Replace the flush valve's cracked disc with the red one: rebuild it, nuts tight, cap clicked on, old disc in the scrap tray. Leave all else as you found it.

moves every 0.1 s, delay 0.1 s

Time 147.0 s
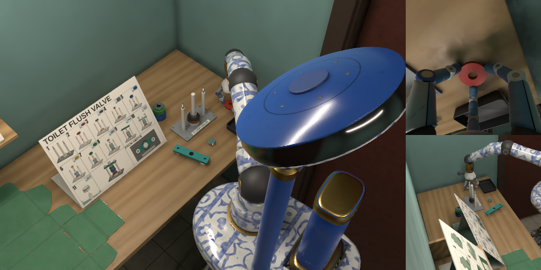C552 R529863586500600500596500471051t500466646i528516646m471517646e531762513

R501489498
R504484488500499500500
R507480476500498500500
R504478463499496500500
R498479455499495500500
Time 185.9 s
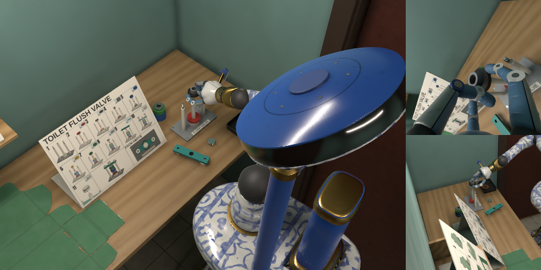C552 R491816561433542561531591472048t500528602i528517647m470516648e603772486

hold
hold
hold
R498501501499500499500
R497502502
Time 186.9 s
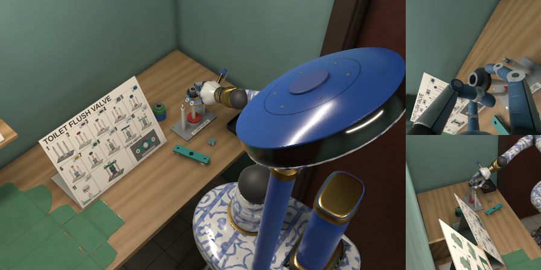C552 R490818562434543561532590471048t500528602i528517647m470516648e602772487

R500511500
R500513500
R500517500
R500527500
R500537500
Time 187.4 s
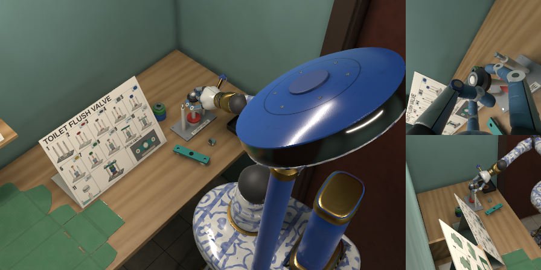C552 R490826562434543561532590471048t500528602i528518647m470516648e602779488

R500544500
R500545500
R500538500
R500529500
R500520500
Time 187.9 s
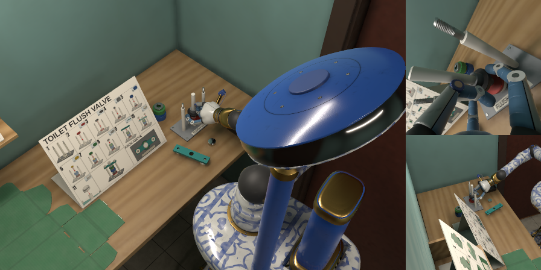C552 R490847562434543561532590471048t500528602i528518647m470516648e601799486

R500514500
R500507500
R500503500
Ri492502498m512499497
Ri492503499
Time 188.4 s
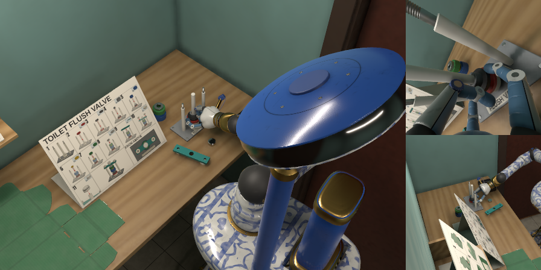C552 R490852562434543561532590471047t500528602i528515646m470516647e600804485

Ri507504500m492504500
Ri507505500m492505500
Ri507505500m491506501
Ri508506500m492506500
Rm498502500
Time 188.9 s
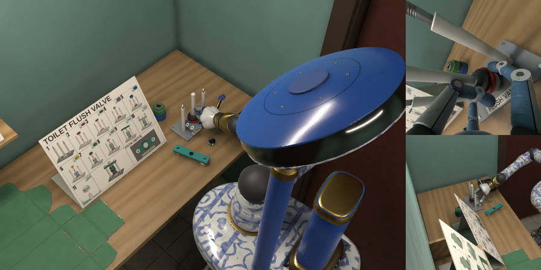C552 R490852562434543561532590471059t500528602i535519646m462521648e600804485

Ri502502500m502500499
Ri499500500
hold
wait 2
R504498496t500474531i489494500m511494500
R508497492t500442542i494497500m506497499
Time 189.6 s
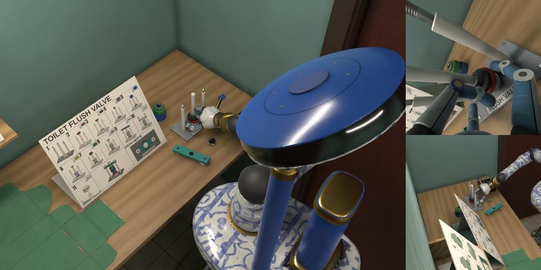C552 R490852562434543561532590471061t500528602i538522646m462521647e600804485

R513496489t500439534i501501500m499501499
R513495488t500450519i507504500m493505500
R508497492t500457509i506503500m494504500
R504495495t500462505m497502500
R505484494499495500500t500466503i501501500
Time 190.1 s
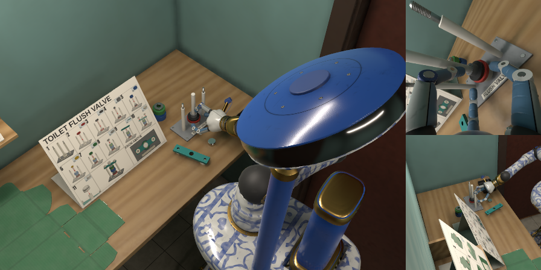C552 R496851556434543561532590471061t500471643i537521647m462522647e606802479

R505471493499490499500t500469501
R502459493497485497500
R496452495496481495500t500487500
R489449499494480491500t500497500
R482449502493480488500t500515502
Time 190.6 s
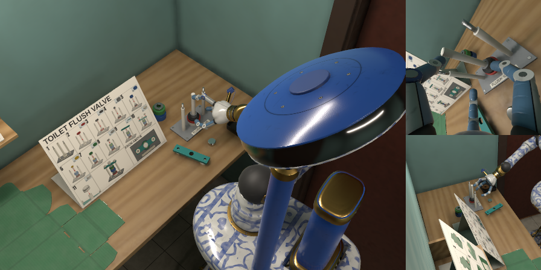C552 R498835552425547547540588475087t500435645i538522647m462522646e606770482

R474452507493482484500t500519501
R468455511493483480500t500516501e393415502
R462461514494484478500t500508500
R459470516495486476500
R457483518496488475500
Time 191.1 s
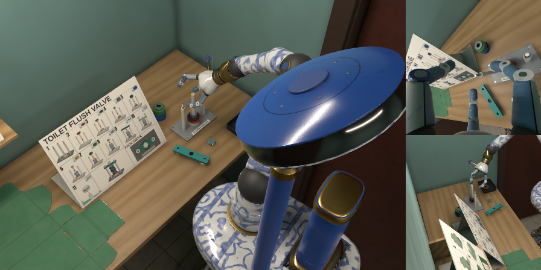C552 R484812554432572516570570483074t500455647i538522647m462522646e560721486

R456496518497489474500
R458512519498490474500
R461526518500490475500
R466538516501489476500
R472545514502488478500
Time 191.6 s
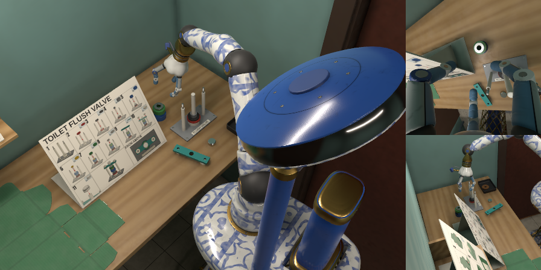C552 R464814563468595500595532498073t500456647i538522647m462522646e523730496

R479549512503489482500
R484549509503490486500
R489542506503492490500
R493532504502494494500
R496518502
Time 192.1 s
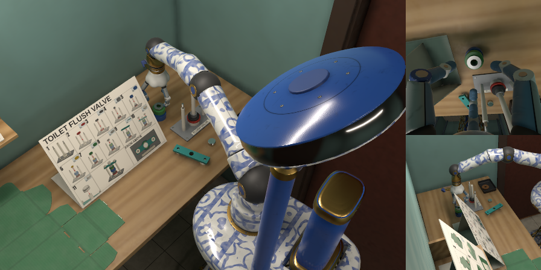C552 R454838568498600499599503516073t500456647i538522647m462522646e500758502

hold
hold
hold
R500510501
R500521501
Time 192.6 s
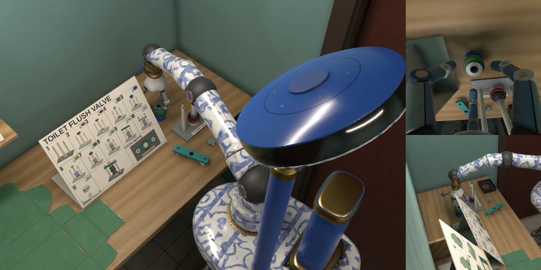C552 R454843568500600500598500519073t500456647i538522647m462522646e498762503

R500529500
R500529500
R500527500
R500524500
R500515500
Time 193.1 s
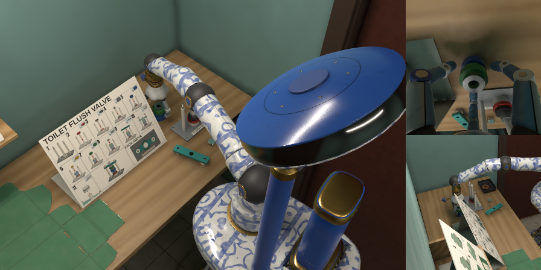C552 R454856569500600500598500519073t500456647i538522647m462522646e497771504

R500505500501500500500
R500500500
hold
Rt500503500i498498500m502499500
Rt500508500i493496500m507496500
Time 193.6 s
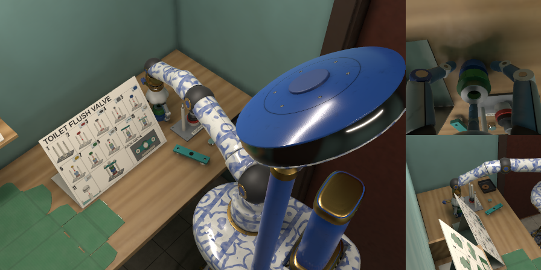C552 R454860569500600500598500519073t500456647i538522647m462522646e497773504

Rt500504499i495497499m505497499
Rt500517496i479488494m521488494
Rt500504500i497499500m502498500
Rt500500501i500500501m499500501
Rt500514496i481489493m519489493
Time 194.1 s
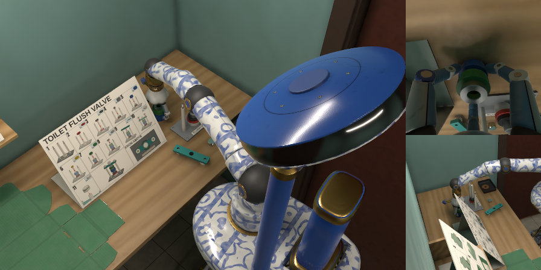C552 R454860569500600500598500519054t500465646i530517646m470517646e497773504

Rt500529487i464479479m536479479
Rt500534483i460477473m540477473
Rt500529487i465480479m535480479
Rt500525490i468482483m531481483
Rt500523491i471484485m529482485
Rt500521492i472485486m527483487
Rt500520492i473485487m526484487
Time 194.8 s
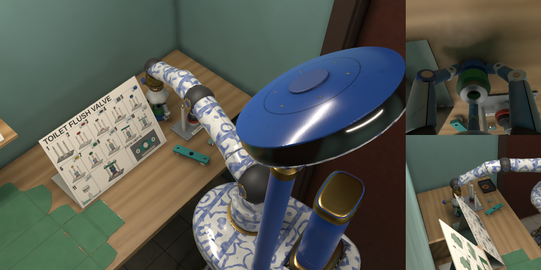C552 R454860569500600500598500519049t500467645i528516645m472517645e497773504

Rt500520493i474486488m525484488
hold
Rt500519493i475486488
hold
R500498500m524485489
R500490500
R500481500
R500473500
R501471499e505482500
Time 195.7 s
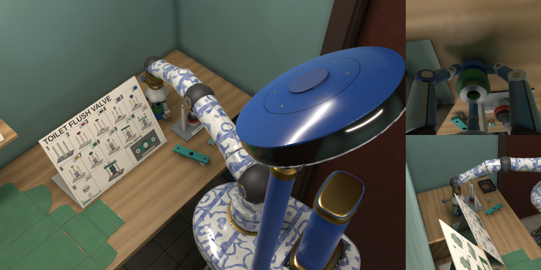C552 R453856569500600500598500519050t500467645i528516645m472516645e497770504

R500477500
R501484500499499500500
R504481499499494500500
R509470498500487500500
R517461495500479500500
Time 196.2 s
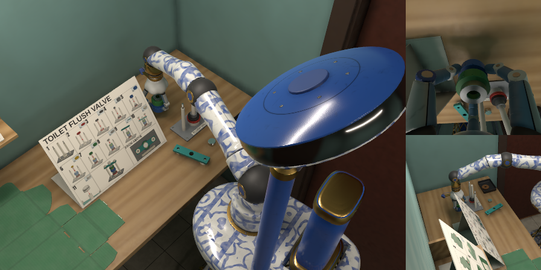C552 R454846569500600500598500520050t500467645i528516645m472516645e499763503

R524458493500472500500
R530459492499466500500
R535461492499463499500
R537464491499462499500
R539466490499463500500e536467490
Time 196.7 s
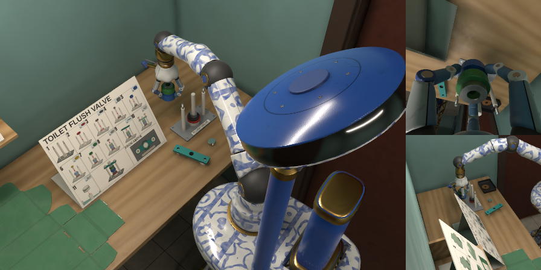C552 R467824566500600501574500568050t500467645i528516645m472516645e511741500

R541470489499466500500e537470489
R542477490499471499500e534475488
R532492492499480499500
R520505495499488500500
R509507498499495500500
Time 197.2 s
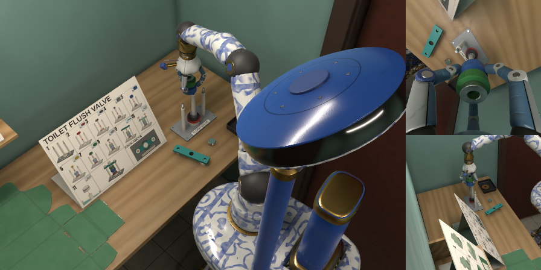C552 R487812561500600501527499596050t500467645i528516645m472516645e528726494

hold
R501500500
hold
hold
hold
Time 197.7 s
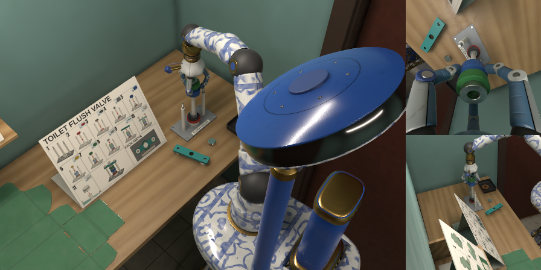C552 R489814560500600500523500597050t500467645i528516645m472516645e530726494

R499500500
R499502501
R499506500
R500511500500499500500
R500514500
R500515500
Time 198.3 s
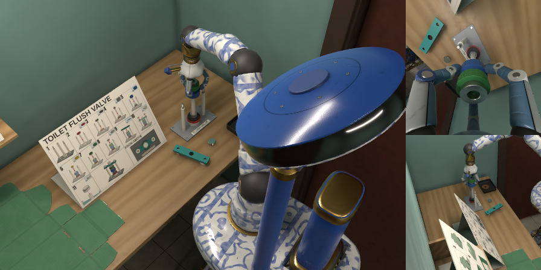C552 R489817560500600500522500597050t500467645i528516645m472516645e529727495

R500517500
R500519499
R500521499
R500521499
R500520500
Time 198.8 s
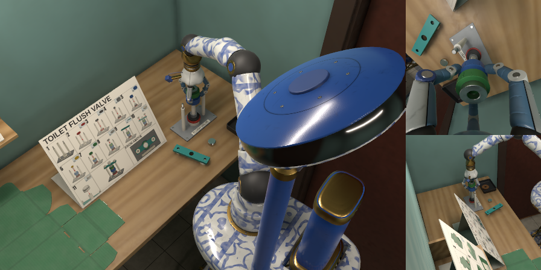C552 R489826560500600500522500598050t500467645i528516645m472516645e529730497

R500521500i475487488
R500525500
R500527500
R500524499
R500518500
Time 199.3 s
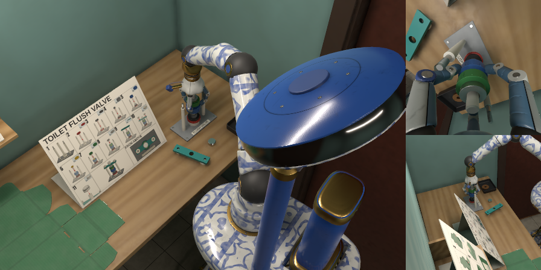C552 R489839560500600500522500598050t500467645i528516645m471516645e527735501

R500509500
hold
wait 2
R500500500t500514495i481490492m519488492
Rt500505499i493496498m507496498
R500499500t500499500i501500500m499500500
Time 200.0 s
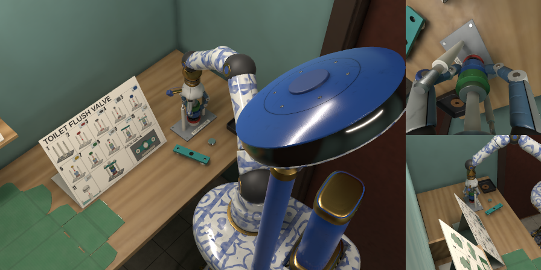C552 R489844560500600500522500598051t500466646i528516645m471517645e526738502

Rt500499500i501501500m499501500
Rt500499500i501501500m499501500
Rt500498500i501501500m499501500
Rt500495500i505503500m496502500
Rt500495500i506503500m495503500
Ri505503501m496502501
Rt500498501
hold
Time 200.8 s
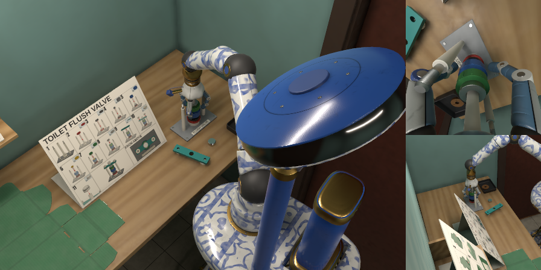C552 R489844560500600500522500598065t500459646i535520646m465520646e526738502

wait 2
R500499500
R500497500
R500488500
R500477500e506490495
R500468500
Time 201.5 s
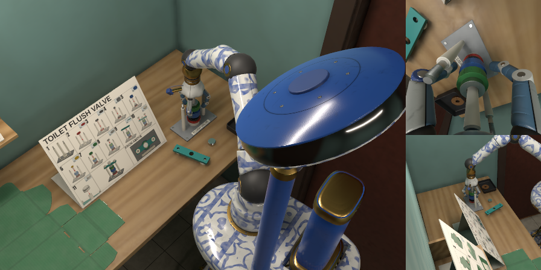C552 R489841560500600500522500598068t500458647i536521647m464521647e527737502

R501466500
R500474500
R500484499
R500483493499501500500
R500476484500502500500
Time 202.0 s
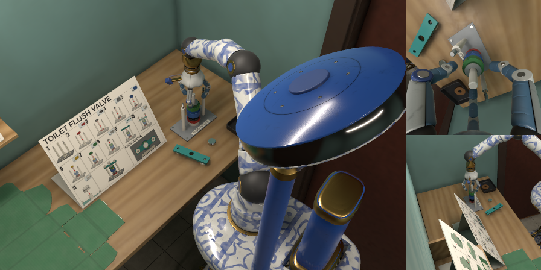C552 R489827560500600500522500598068t500458647i536521647m464521647e529730498

R500476469500504500500
R500483456500505500500
R499495450499505500500
R500506449499506499500
R500519453499506499500e500487482
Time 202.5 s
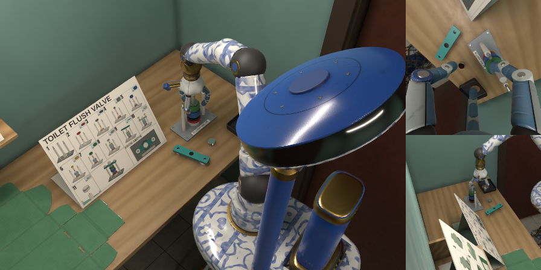C552 R489820540500600501529499596068t500458647i536521647m464521647e530716484

R500528457499506500500
R500536465499506501500
R500541471499506500500
R499546479499505500500
R500546487500504500500
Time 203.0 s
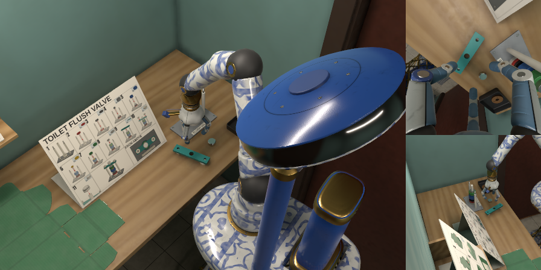C552 R489837521500600500540500592068t500458647i536521647m464521647e527714480

R500540493500503500500
R500529496
R500515499
hold
hold
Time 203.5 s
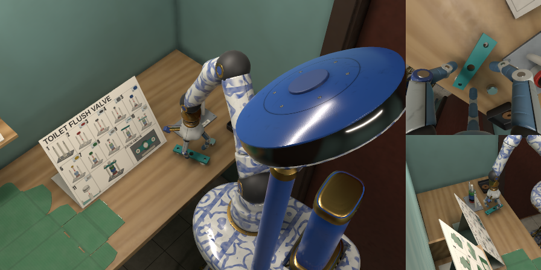C552 R489853519500600500543500590068t500458647i536521647m464521647e520722488

hold
hold
R500506501500501500500
R500512501
R500514501
R500512500
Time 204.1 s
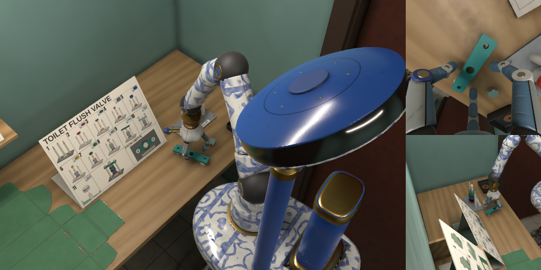C552 R489856519500600500544500590068t500458647i536521647m464521647e519723489

R501511500
R500510500500500501500
R500507500
hold
hold
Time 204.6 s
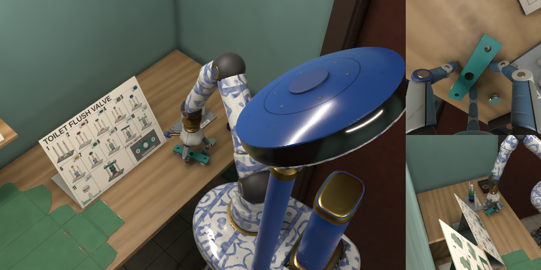C552 R489861519500600500544500590068t500458647i536521647m464521647e517727492

hold
Rt500511500i493496500m507496500
hold
Rt500511500i493496500m507496500
Ri493496500m507496500
hold
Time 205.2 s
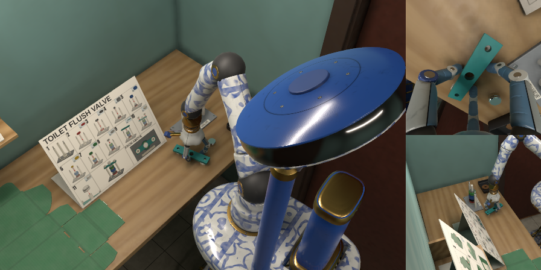C552 R489861519500600500544500590051t500469647i530517647m470517647e517727492

Rt500503500i495497500m506497500
Rt500504498i494495499m506496499
Rt500505497i493494498m507495498
Rt500506497i493494498m506494498
Rt500508497m504494497
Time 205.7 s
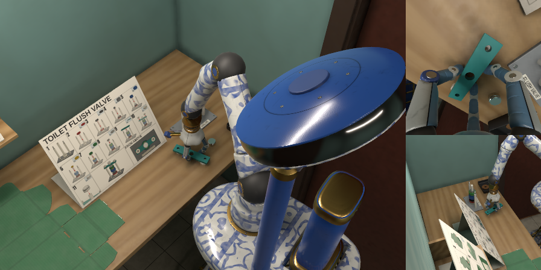C552 R489861519500600500544500590041t500470647i523514647m477515647e517727492

Rt500510498i498495498m501495498
hold
R500498500
R500494500
R500487500
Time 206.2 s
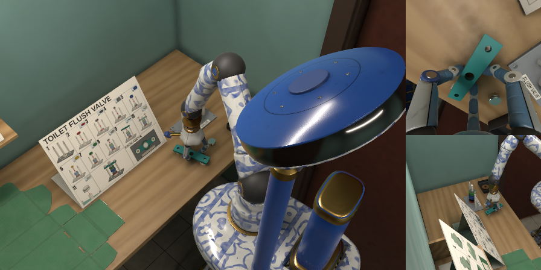C552 R489861519500600500544500590039t500470647i522514646m478514646e517727492

R500476503500495500500e514487493
R500467508500488500500e520484491
R500460516500481500500e524485491
R499456522500475500500e525488493
R499456528500470500500e524493497
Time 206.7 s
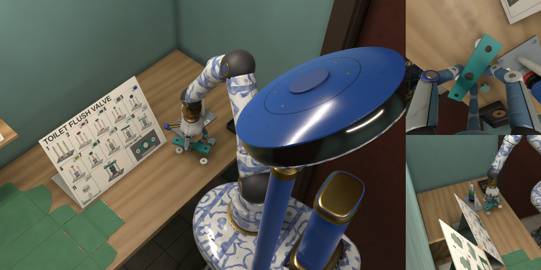C552 R489850521499600500533500594039t500470647i522514646m478514646e525720488

R499457533500467500500
R499459535500466500500
R499461537500465499500
R499464540500466499500
R498467543499468500500
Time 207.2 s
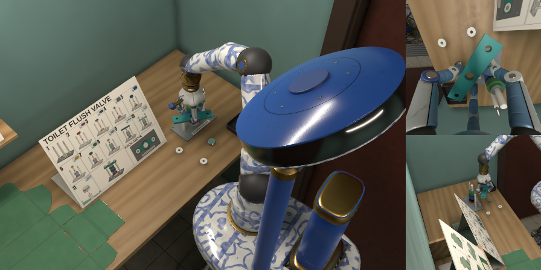C552 R488825539500600501471499596039t500470647i522514646m478514646e535719487

R498474546499471500500
R499484545500474500500
R498501533501481500500
R499515518501489500500
R499514506
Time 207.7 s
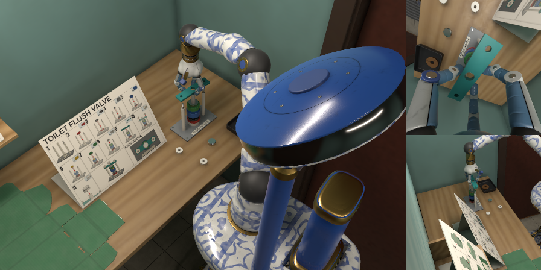C552 R488814560500600499430500571039t500471647i522514646m478514646e536729498

R500506502e503505503
hold
hold
R500500500500499500500
R500502499500498500500
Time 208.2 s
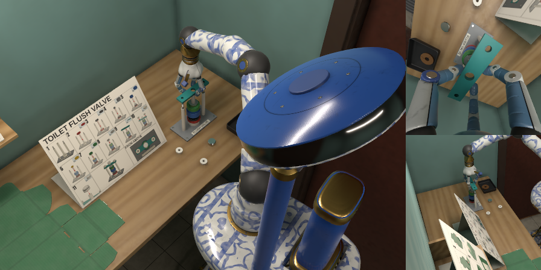C552 R488818562500600500427500568039t500470647i522514646m478514646e536732500

R500506499
R500510500
R500512500
R500512500
R500512499
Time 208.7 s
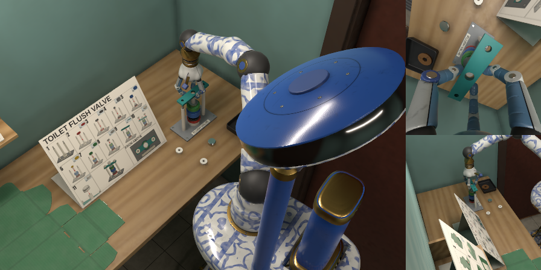C552 R488821562500600500426500567039t500470647i522514646m478514646e536733501

R500514500
R500515500
R500514500
R500508500
R500503500
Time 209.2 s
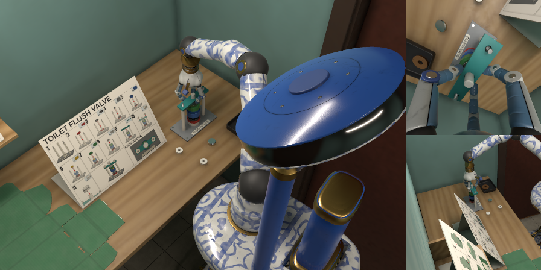C552 R488829562500600500426500567039t500470647i522514646m478514646e535736502

hold
hold
R500500500t500501500i501500501m499500501
Rt500501500i500500501m500500501
R500500500t500499500i501500500m499500500
Rt500499499i501500499m499500499
